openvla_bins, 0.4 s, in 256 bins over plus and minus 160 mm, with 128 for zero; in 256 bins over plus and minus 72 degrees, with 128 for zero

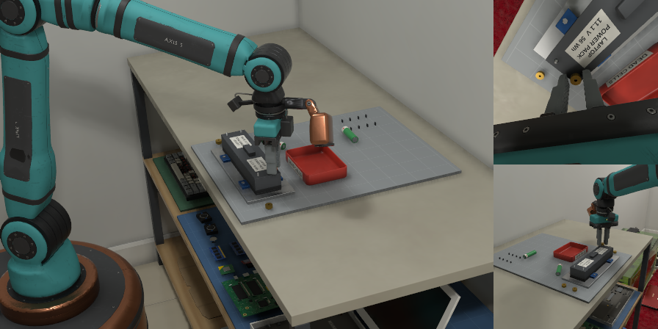R 58 1 1774, 6 88 47, 26 -47 84, 22. Camera 898, -7 -88 -46

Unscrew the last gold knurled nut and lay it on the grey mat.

128 128 128 133 196 164 49
